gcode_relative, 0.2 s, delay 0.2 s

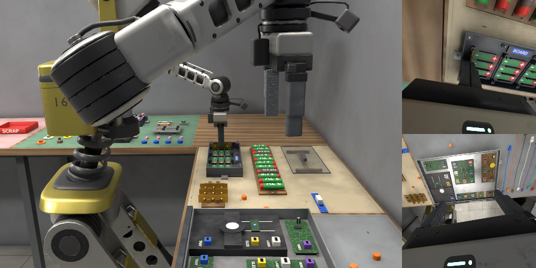R 330 -399 315, 0 0 -100, 0 -100 0, 110. L 331 381 36, 1 1 -100, -13 -99 -1, 1. Base. Camera 177 -937 449, 6 96 -27, 100 -7 -3

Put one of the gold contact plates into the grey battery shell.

T2 G91 G1 X0.1 Y-0.1 Z-2.7 A0.0 B0.0 C0.0 S0.0
